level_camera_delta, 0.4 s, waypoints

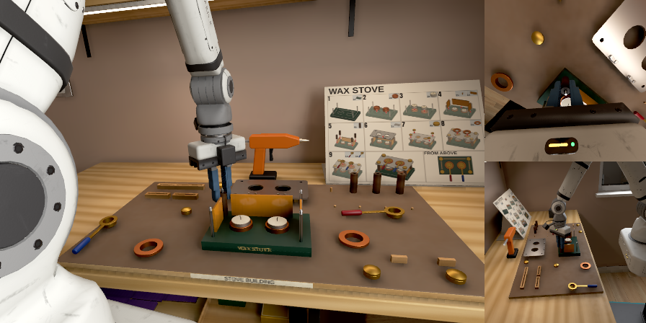R -60 251 572, 0 100 0, 83 0 56, 16. Base. Camera 329, -2 30 95, 100 6 0

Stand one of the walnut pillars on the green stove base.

R500500500500500500510 B500500500
